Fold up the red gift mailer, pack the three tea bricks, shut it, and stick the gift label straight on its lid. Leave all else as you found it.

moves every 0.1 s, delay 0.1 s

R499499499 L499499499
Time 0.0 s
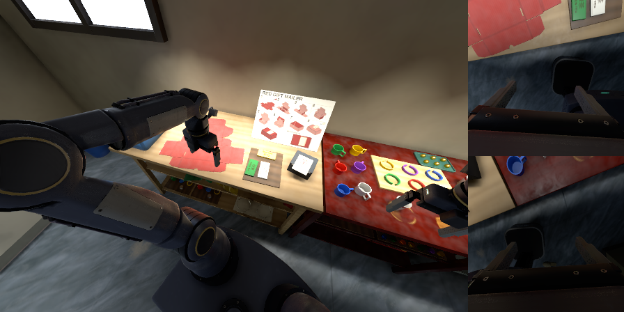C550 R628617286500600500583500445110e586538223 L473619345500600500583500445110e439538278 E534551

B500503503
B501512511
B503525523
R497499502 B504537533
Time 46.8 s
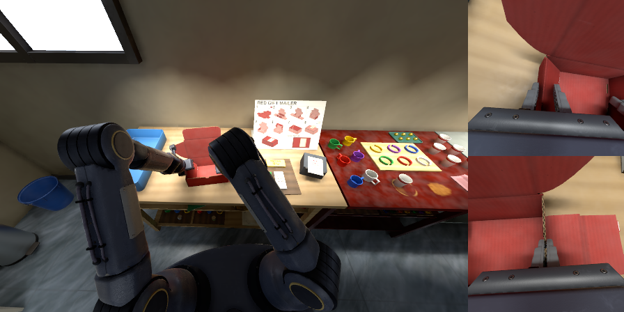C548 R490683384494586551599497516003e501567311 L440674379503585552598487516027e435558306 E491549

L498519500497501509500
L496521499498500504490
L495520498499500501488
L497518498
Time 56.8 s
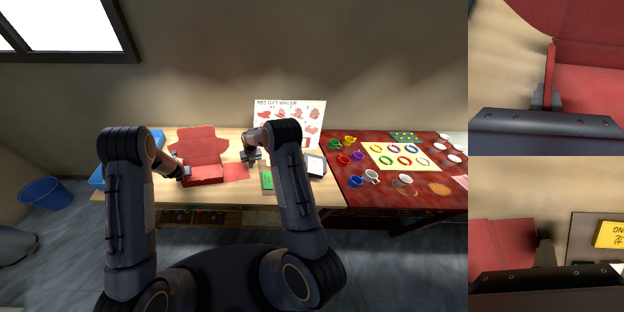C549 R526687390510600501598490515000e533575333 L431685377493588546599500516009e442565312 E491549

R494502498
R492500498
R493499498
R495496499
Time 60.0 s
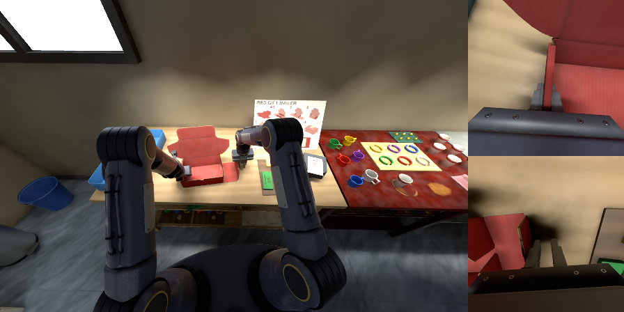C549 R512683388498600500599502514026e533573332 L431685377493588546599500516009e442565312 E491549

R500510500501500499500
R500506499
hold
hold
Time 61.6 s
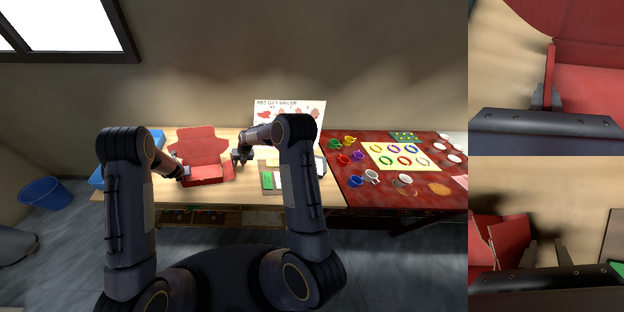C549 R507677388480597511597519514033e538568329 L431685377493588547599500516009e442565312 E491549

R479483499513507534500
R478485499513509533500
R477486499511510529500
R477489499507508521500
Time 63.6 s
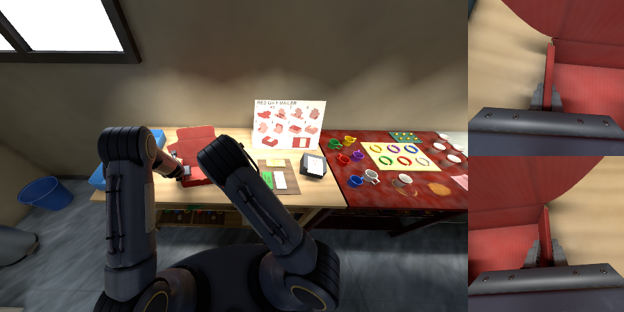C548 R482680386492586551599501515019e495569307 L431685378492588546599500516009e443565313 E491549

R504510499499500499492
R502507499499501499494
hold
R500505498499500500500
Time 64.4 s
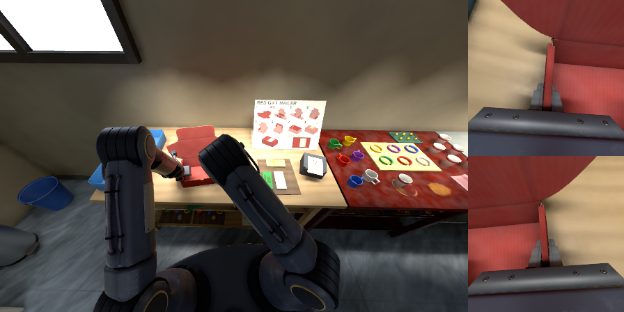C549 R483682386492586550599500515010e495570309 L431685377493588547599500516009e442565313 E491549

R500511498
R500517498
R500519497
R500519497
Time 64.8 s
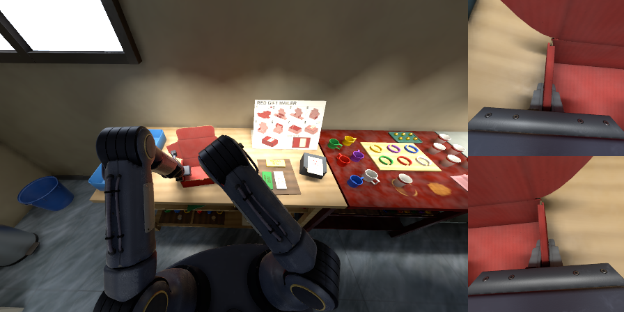C548 R483684387492586551599500515010e495571310 L431685378493588547599500516009e442565313 E491549

R500521497
R500521497
R500520497
hold
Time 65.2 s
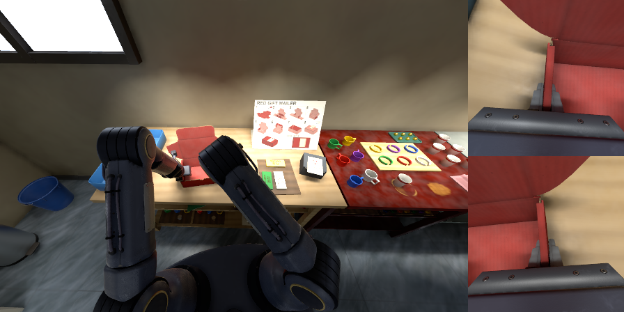C548 R483685387493587549599500515010e494572311 L431685378493588547599500516009e442565314 E491549

hold
R500515498501500500497 L500505500504500501504
R500511498 L500501500
R500506498 L500497500
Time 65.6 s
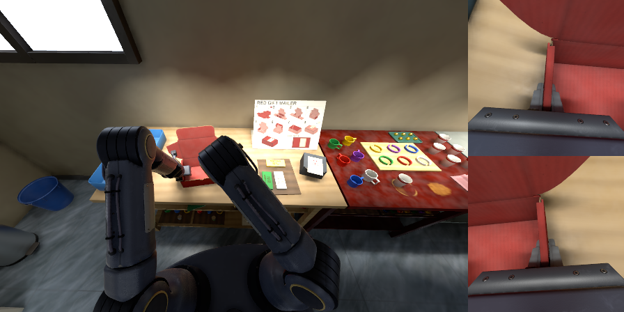C549 R483685386493588548599500515010e495572310 L431685377492588547599500516009e442565313 E491549

R500502498502501501497 L500493500
R500498499
R500495499 L500496500
hold
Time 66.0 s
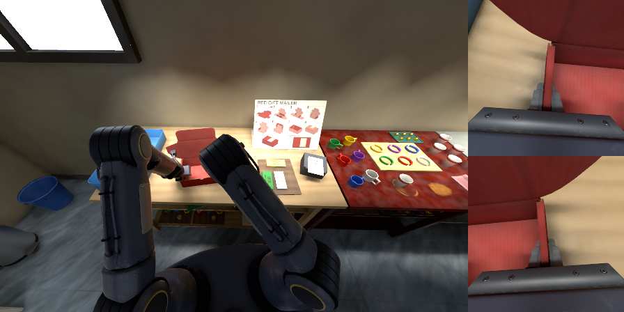C549 R483684385492587549599501515010e496571309 L431683377492587549599500516009e441563311 E491549

R501498499
L501500499500500500500
hold
hold
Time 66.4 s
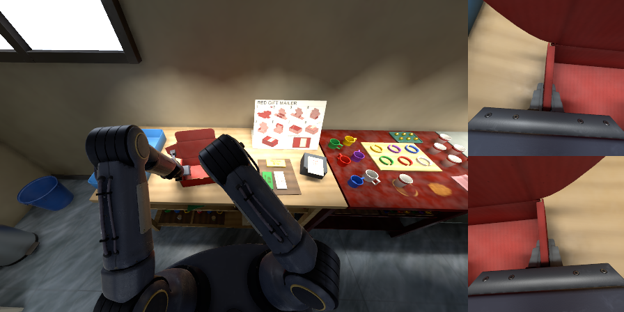C549 R483683385492587549599501515009e495570308 L431683377492586550599500516009e440563310 E491549

hold
hold
hold
hold
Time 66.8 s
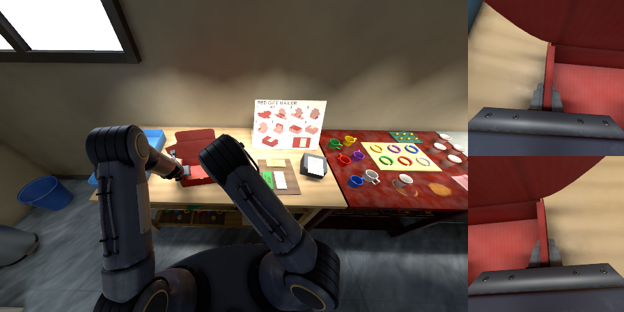C549 R483683385492587549599500515009e495570308 L431683377492587550599500516009e440563311 E491549

B499504496
B498516483
R501499499 B496532467
R499499499501500499500 B495544456
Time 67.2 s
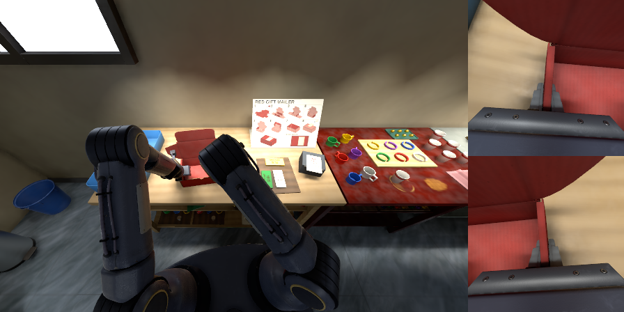C549 R482683385492587549599501515009e495570308 L430683377492587549599500516009e439563310 E491549

B495549451
B495544456
B496533466
B498516482
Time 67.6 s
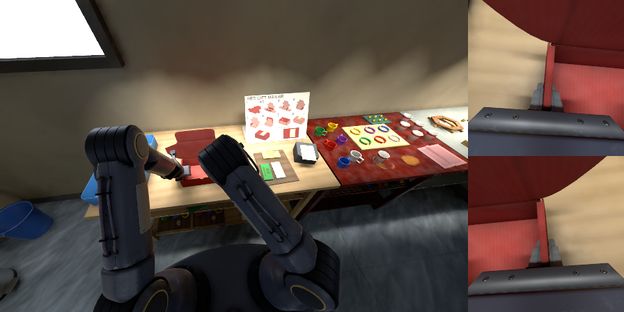C549 R484683385493586550599500515009e497570309 L432683377493586550599499515009e441563311 E491549

hold
hold
hold
hold
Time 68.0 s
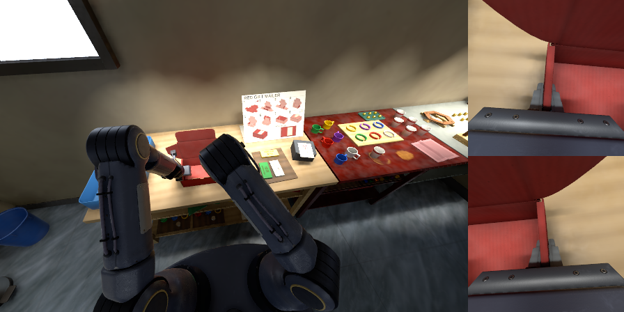C549 R483683385492586550599500515009e495570308 L431683377492586550599500516009e439563310 E491549

hold
hold
hold
R501503499500500500500 L501503499500500500490
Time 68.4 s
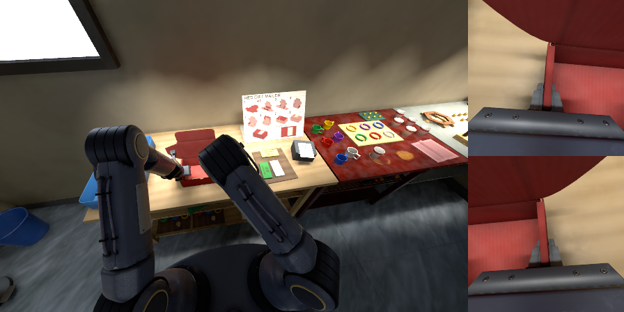C549 R483683385492586550599500515009e495570308 L431683377492586550599500516009e439563311 E491549

R501506499500500500521 L501506499500500500521
R500505499 L500505499
hold
hold
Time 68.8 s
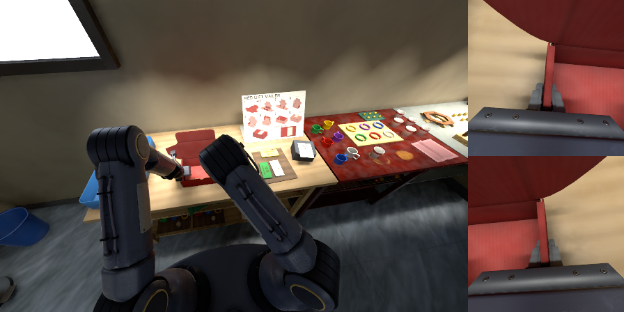C549 R483684385492587549599500515009e495571309 L431684377493587549599500516020e439564312 E491549

hold
hold
R501503499501500500506 L501503499501500500503
hold
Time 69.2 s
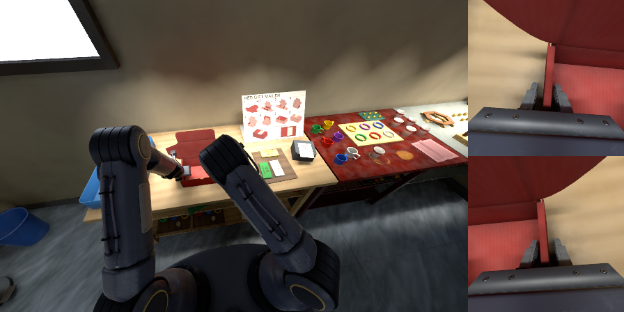C549 R483684385492587549599500515036e495571309 L431684377492587548599500516033e440564312 E491549

R501501498 L501501498
R501493496500500504500 L501492496501501496500
R501482495498500509500 L501481495501501491500
R502473494497500517500 L501469494502500483500
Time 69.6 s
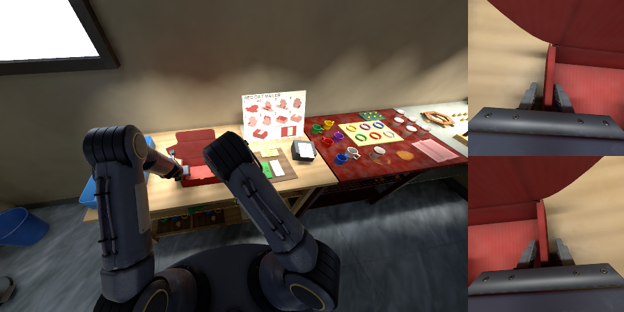C549 R483682384489587547599504515036e498569309 L431682376496588548599496515033e439563310 E491549

R503469493496499523500 L500463493502500476500
R504469495496499526500 L498463494502503475500
R504474497497499524500 L496468496502508480500
R505478498498499523500 L495473497502511485500
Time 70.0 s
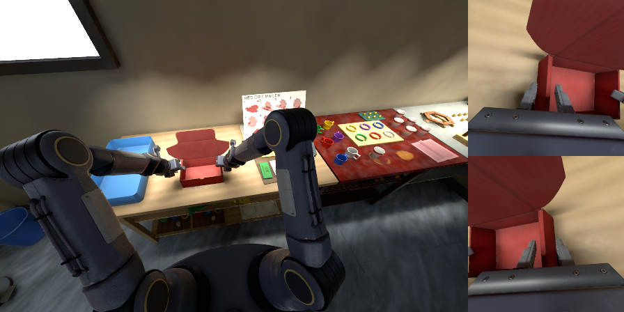C549 R484670382461582542592537514036e532559320 L430668374525583550593464513033e416558297 E491549

R506480498498498522500 L494476497502512488497
R519478499498488514500 L492479497500520498500
R536477498499475504508 L488481498500530510500
R551482499499470493500 L487482500500535516500
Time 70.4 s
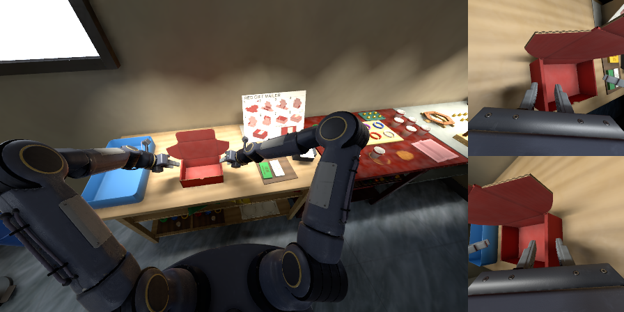C549 R490661381438571533578558524036e568566325 L427658373544580541589457488030e407558291 E491549

R558491500498474484522 L486484500500535517500
R561501504494487476500 L483484500500535518500
R566510507490502471534 L483484500500536518500e512503513
R566513508488512468500 L483483500500535518500e512503512
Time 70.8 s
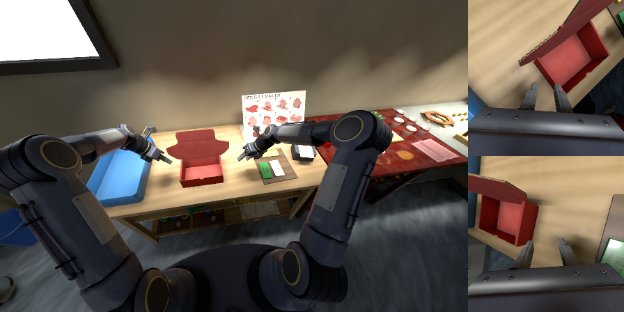C549 R515659383452587512582539542053e573562319 L420651373537591518578480441030e411559295 E491549

R568513508488516467500 L483483501501535518500e511503511
R555510506491514473500 L482483501501535517500
R539506504493510480500 L483482502500535517500
R521503502496505488500 L486486502500528514500
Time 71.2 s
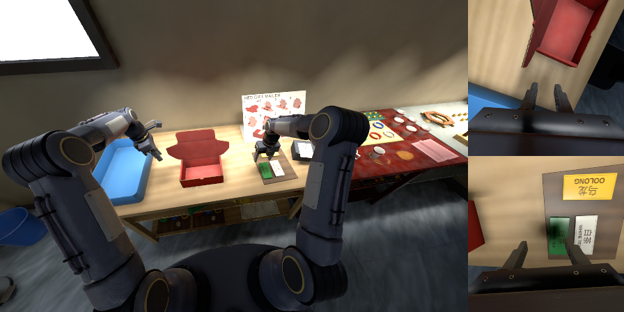C549 R541664386492600502598507521070e560559321 L412643374518598504540496408030e416559299 E491549

R508501500 L490490501500520510500
R502499499 L495494500500510506500
hold
hold
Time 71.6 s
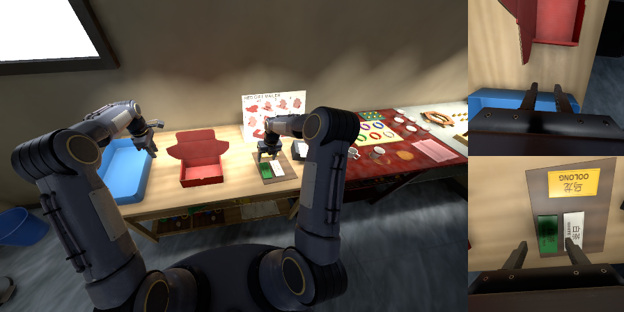C549 R544664386500600500598500518070e557560323 L408639375505600500515500401030e419559300 E491549

L500500499500500500500
hold
hold
hold
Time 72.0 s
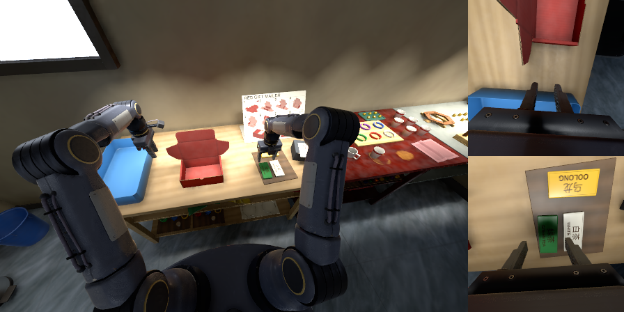C549 R544664386500600500598500518070e557560323 L408640375505600500515500401030e419559300 E491549

hold
R499499499
hold
R500499499
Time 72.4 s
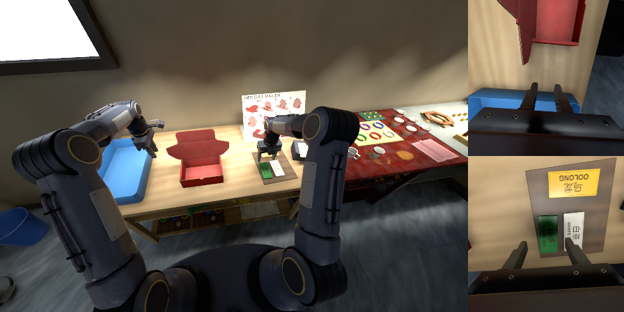C549 R544664386500600500598500518070e556560323 L408640375505600500515500401030e419559300 E491549

hold
hold
R502512494500502500492
R503526489500503500500
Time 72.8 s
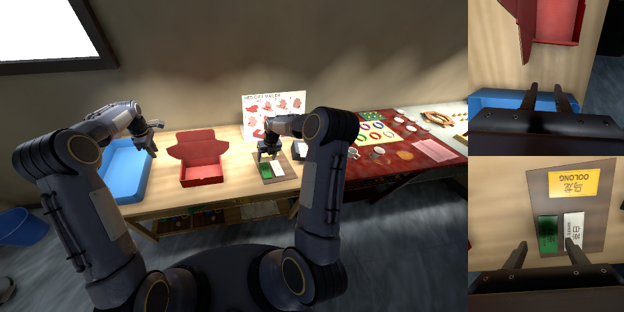C549 R544666386500600500599500517070e557561323 L408640375505600500515500401030e419559300 E491549

R504537488500504500500
R503540489500503500500
R502532492500502500500
R501519497
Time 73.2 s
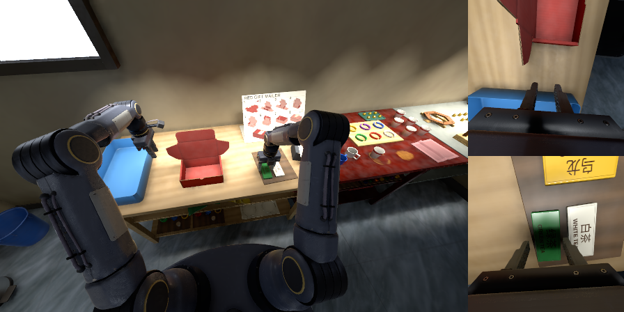C549 R545681381500600499599500513062e556565327 L408640375505600500515500401030e419559300 E491549

R501509499
hold
hold
R500499499501500500486
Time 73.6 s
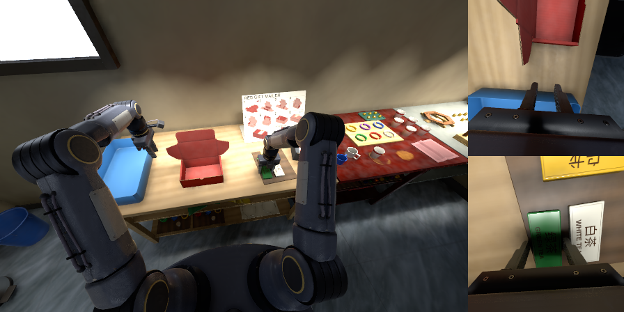C549 R546685381500600500599500512062e556568329 L408640375505600500515500401030e419559300 E491549

hold
R500499499500500500500
hold
hold
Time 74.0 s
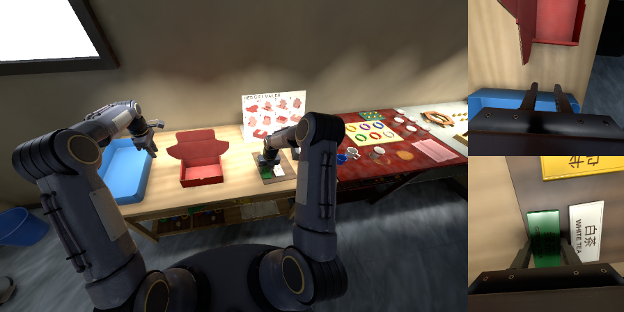C549 R546685381500600500599500512052e556568329 L408640375505600500515500401030e419559300 E491549

hold
R498486499500500500495
R494473499500498500500
R486466499500488500500
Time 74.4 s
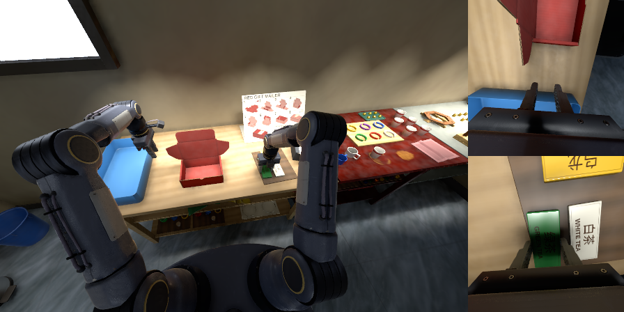C549 R544679381500600500599500514052e556565326 L408640375505600500515500401030e419559300 E491549

R478468499500477500500
R471475501500467500500
R468484502500460500500
R467488502500457500500
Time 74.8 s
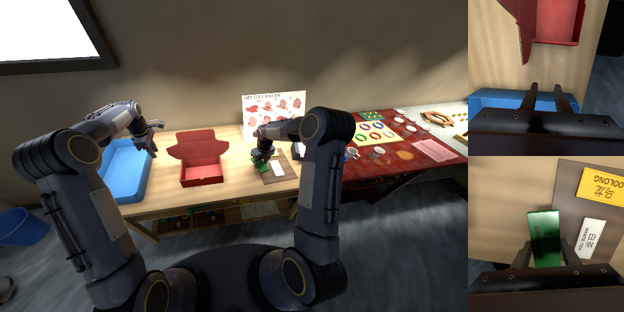C549 R535669382500600500587500550052e555561324 L408640375505600500515500401030e419559300 E491549

R467489502500458500500
R467489502500458500500
R468489501500459500500
R467489501500459501500
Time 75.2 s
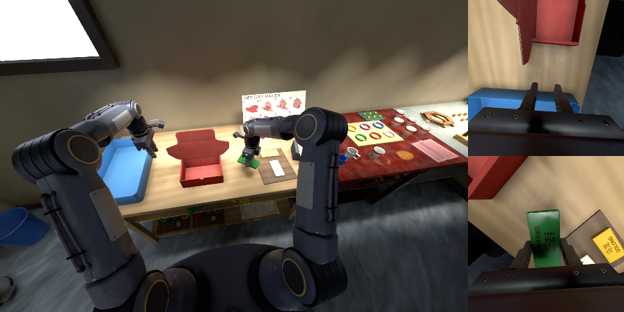C549 R520665383500600500539500592052e553563325 L408640375505600500515500401030e419559300 E491549

R463489501500460501500
R452492497501469500500
R441495493501482500500
R434497490500492500500
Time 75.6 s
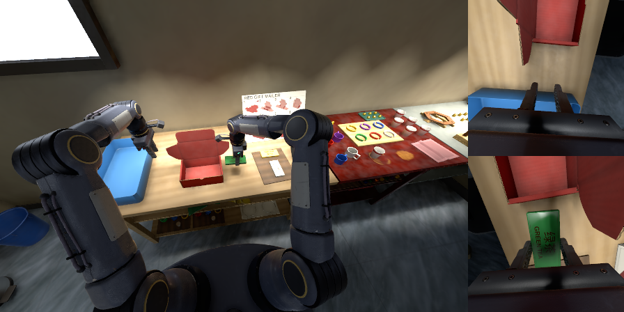C549 R501661382500600500489500599052e547565328 L408640375505600500515500401030e419559300 E491549

R434498488500498500500
R437499488
R440503489
R451519491
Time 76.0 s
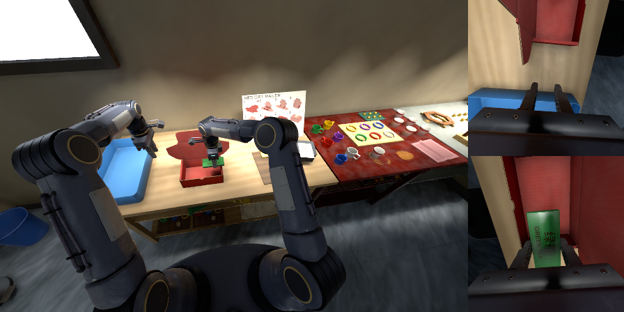C549 R472661378500600500484500599052e529571329 L408640375505600500515500401030e419559300 E491549

R467535494
R481546497
R490548498
R497536498
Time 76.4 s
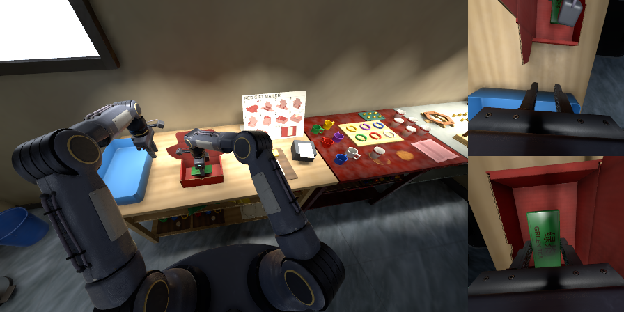C549 R458680376500600500484500599052e513586332 L408640375505600500515500401030e419559300 E491549

R500520499
R501508499
hold
hold
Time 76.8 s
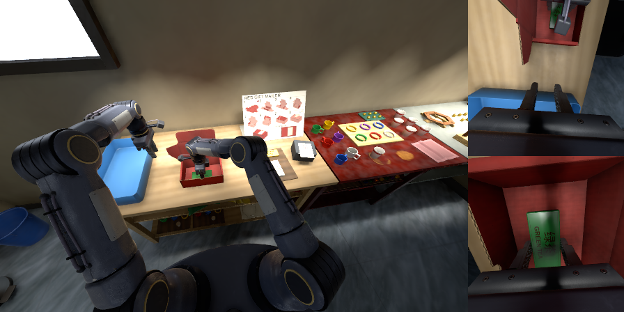C549 R458686376500600500485500599052e512589332 L408640375505600500515500401030e419559300 E491549

hold
hold
hold
R502498500
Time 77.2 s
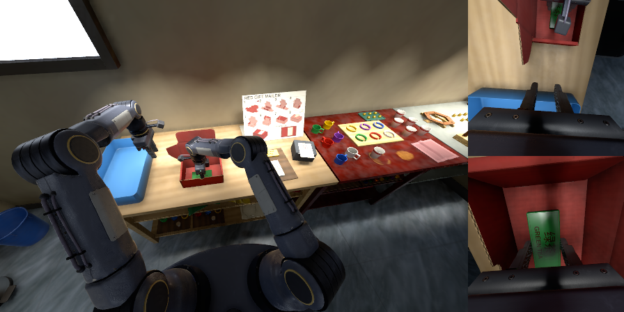C549 R458686376500600500485500599052e512589332 L408640375505600500515500401030e419559300 E491549

hold
hold
hold
R501499499500500500512
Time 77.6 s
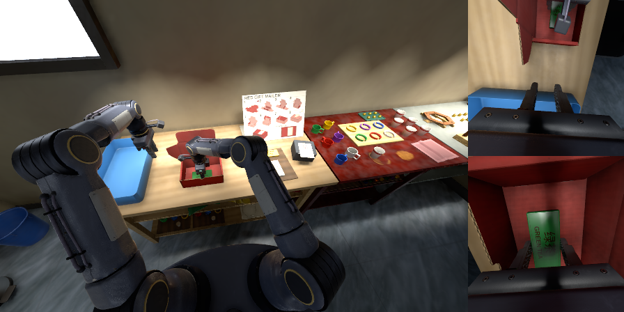C549 R458685376500600500484500599052e513589332 L408640375505600500515500401030e419559300 E491549

hold
hold
hold
hold
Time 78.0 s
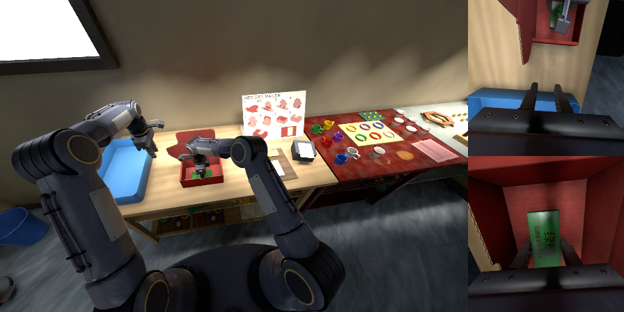C549 R458685376500600500484500599064e513589332 L408640375505600500515500401030e419559300 E491549

hold
R501493499500500500506
R501482499
R504466499
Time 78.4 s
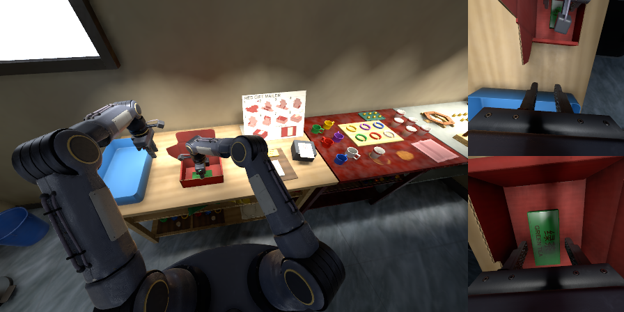C549 R458683376500600500485500599070e513589332 L408640375505600500515500401030e419559300 E491549

R510451500
R521448502
R534460504
R546476507 L501499499
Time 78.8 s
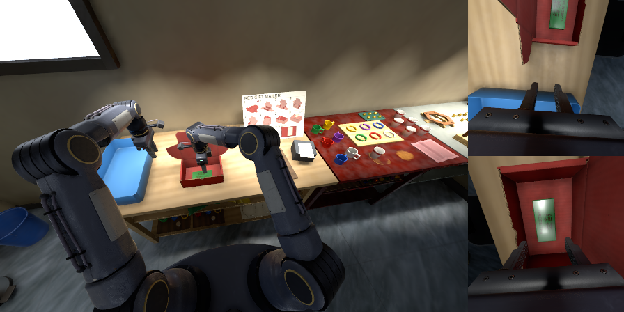C549 R465664377500600500484500599070e519577330 L408640375505600500515500401030e419559300 E491549

R556489509
R563497509
R563500509
R562500509500505500500
